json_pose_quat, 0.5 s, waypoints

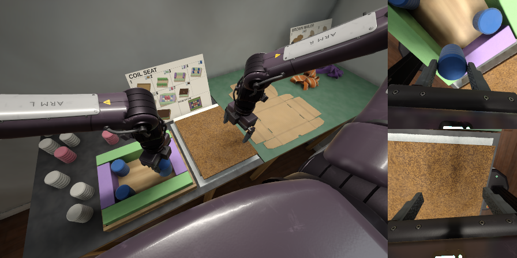R 384 -351 174, 0 0 -100, -99 -13 0, 110. L 377 -25 176, 0 0 -100, 71 -71 0, 56. Base. Head -25 54. Camera 122 -34 690, 53 -25 -81, -43 -90 0
{"right": {"position": [0.384, -0.351, 0.174], "rotation": [0.000, 0.751, -0.660, -0.003], "gripper": 0.110}, "left": {"position": [0.377, -0.025, 0.176], "rotation": [0.002, -0.924, -0.382, 0.001], "gripper": 0.056}, "base": [0.000, 0.000, 0.000], "head": [-0.442, 0.936]}

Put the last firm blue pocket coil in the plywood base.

{"right": {"rotation": [0.001, 0.751, -0.660, -0.003]}, "left": {"position": [0.377, -0.024, 0.102], "gripper": 0.050}}
